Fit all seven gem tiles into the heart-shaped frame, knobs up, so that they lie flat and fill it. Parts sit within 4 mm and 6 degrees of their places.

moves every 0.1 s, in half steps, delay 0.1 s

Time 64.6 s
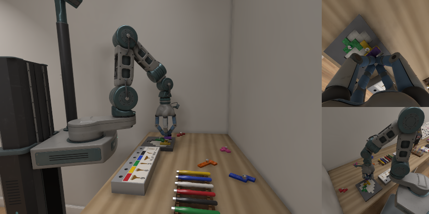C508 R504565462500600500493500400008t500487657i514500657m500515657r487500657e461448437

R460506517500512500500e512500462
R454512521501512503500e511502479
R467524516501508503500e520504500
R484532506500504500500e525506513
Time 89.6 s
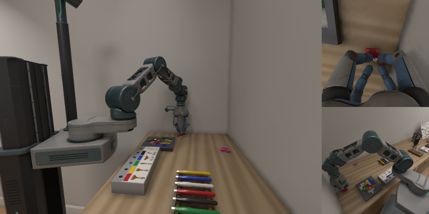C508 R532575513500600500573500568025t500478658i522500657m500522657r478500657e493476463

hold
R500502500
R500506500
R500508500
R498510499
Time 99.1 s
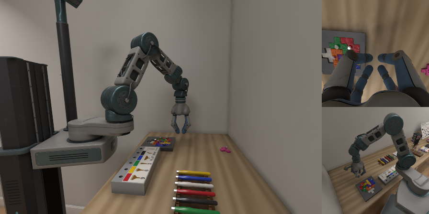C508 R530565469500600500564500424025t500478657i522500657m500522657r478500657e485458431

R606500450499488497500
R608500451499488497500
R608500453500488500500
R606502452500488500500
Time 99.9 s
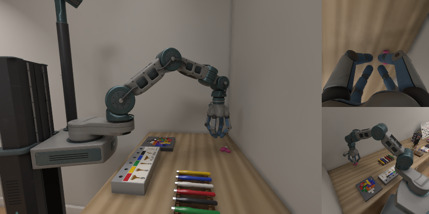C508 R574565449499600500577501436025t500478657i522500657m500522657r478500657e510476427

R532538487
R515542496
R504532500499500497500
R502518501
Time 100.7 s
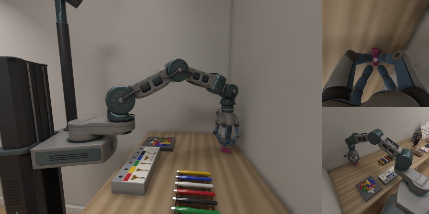C508 R582575446500600500579500439025t500478657i522500657m500522657r478500657e516486428

R500504500
R500508500
R498510499e502510494
R498512499
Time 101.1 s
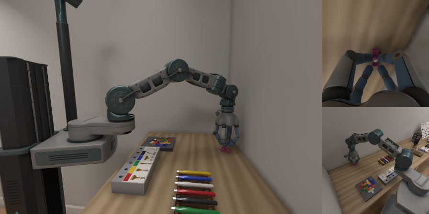C508 R582576446500600500579500439025t500478657i522500657m500522657r478500657e516486428

R501512498500502500500
R500512500
R499510502
R500510500
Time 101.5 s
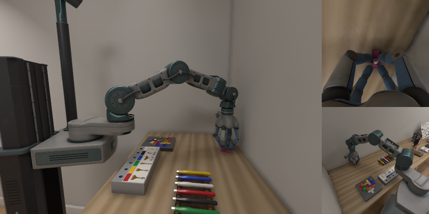C508 R582579446500600500579500438025t500478657i522500657m500522657r478500657e517488427

hold
hold
hold
Rt500503500i497500500m500498500r502500500
Rt500504500i496500500m500496500r503500500
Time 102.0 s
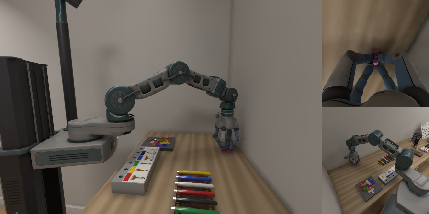C508 R582579446500600500579500438024t500478657i522500657m500522657r478500657e517488427

Rt500504500i496500500
Rt500504500i496500500m500496500r503500500
Rt500504500i496500500m500496500r503500500
Rt500504500i496500500r504500500
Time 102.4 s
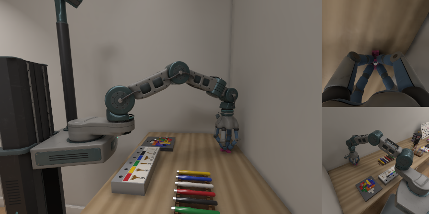C508 R582580446500600500579500438015t500483657i517500657m500517657r481500657e517488427

Rt500504500i495500500m500496500
Rt500499500i495500500m500501500r504500500
Rt500499500i501500500m500501500r504500501
Rt500503499i496500498m500496499r502500499
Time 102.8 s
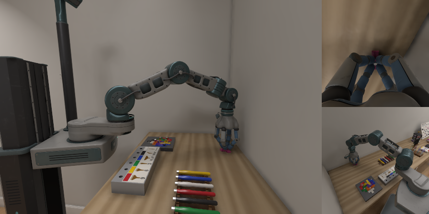C508 R582579446500600500579500438012t500485658i514500658m500516657r484500657e517488427

Rt500507497i491500495m500491496r507500496
R500502500t500507497i489500495m500490496r508500495
R500500500i490500495
R500480500
R500456500r507500496
R490440502
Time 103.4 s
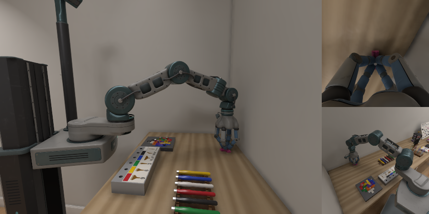C508 R582578446500600500579500438009t500487657i514500658m500515657r486500657e517488427

R475436507
R448452515500504500500
R421472522500506500500
R399490528499508502500
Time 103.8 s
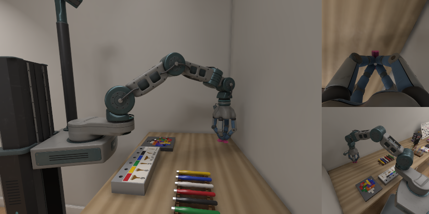C508 R577566447501600500578500437009t500487657i514500658m500515657r486500657e511478426

R385496533501510503500t500507497i489500494m500490495r508500496
R380500535501510503500i488500494m500489494r509500496
R379500533499510502500t500508496i487500493m500487493r510500495
R379500533499510502500e433462495
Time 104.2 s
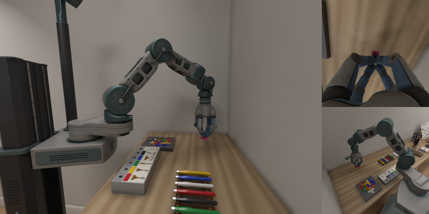C508 R553565454501600500574500432008t500487657i514500657m500514657r486500657e496464426

R380500535499510502500
R379500533501510503500
R380500535501510503500
R380500535499510502500
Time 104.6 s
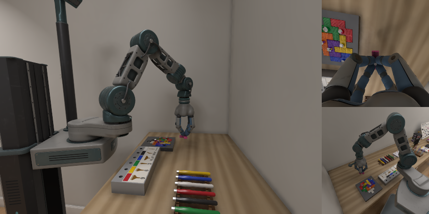C508 R528565461501600500568500427008t500487657i513500657m500514657r486500657e482456425

R381500534499510502500
R384500533499510502500
R391500531501510503500
R408504526501508503500
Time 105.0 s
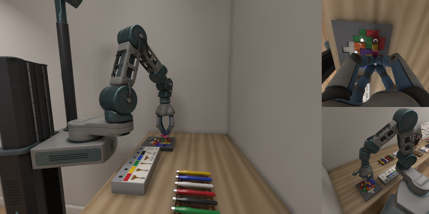C508 R502565468501600500563499422008t500487657i513500657m500514657r486500657e470451425

R429508519499508502500
R455520513t500507496i489500494m499489494r507500496
R477532508500502500500t500506497i491500495m499491495r505500497
R492530503m499491495
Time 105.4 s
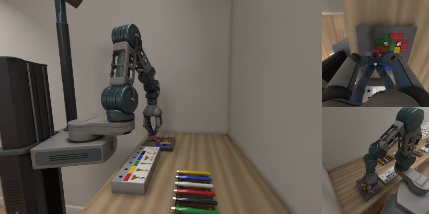C508 R487567472500600500558500419008t500487657i514500657m500514657r486500657e465450427

R498520499i490500495m499490495r506500497
R500510500i491500495m499491495
Rm499491495
Rm499490495
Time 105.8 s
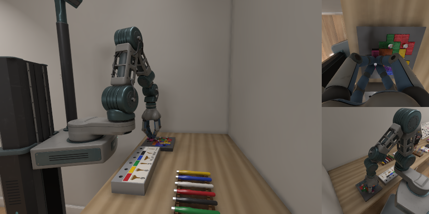C508 R485572473500600500558500419008t500487657i514500657m500515657r485500656e467451431

Ri491500496m499490496r505500498
Rm499490495
R500502500500502500500m499490495
R500506500m499490495
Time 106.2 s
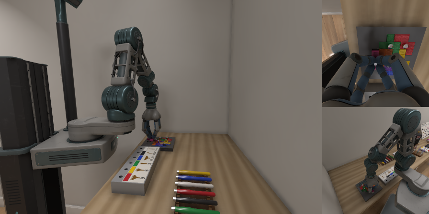C508 R485572473500600500558500419009t500487657i514500657m500515657r485500657e467451431

R500510500m498490495
R500510500m498490495
R500508500m498490495
R500508500m498490494
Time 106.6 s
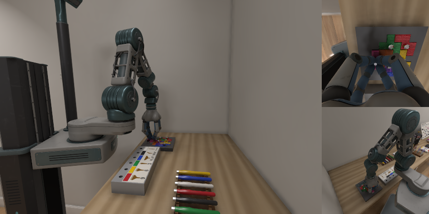C508 R485574473500600500557500418008t500487657i514500657m500514657r485500657e467451433

R500508500m498490494
R500510500m498490495
R500510500m498490495
R500508500m498490495
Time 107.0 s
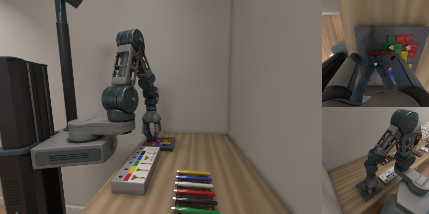C508 R485576473500600500557500418008t500487657i514500657m500514657r485500657e468452434

R500506500m498490495
Rm498490495
Rt500507496i490500494m498489494r507500497
Rt499508496i488500494m498487494
Rt500507497i489500495m498489495
Rt500503499i496500498m499495498r503500499
R500500500t500499500i501500500m500501500r499500500
Rt500497500i503500500m500503500r497500500
